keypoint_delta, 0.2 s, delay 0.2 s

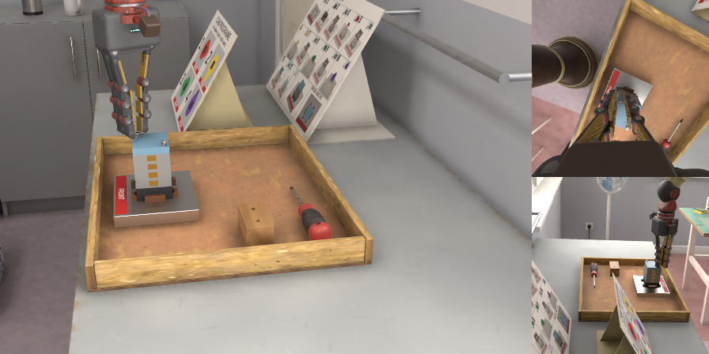R -211 356 1049, 0 100 0, 79 1 61, 15. Base. Camera 494, 0 40 92, 100 0 0

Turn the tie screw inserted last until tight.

R497501494531499486470499514 B500500500
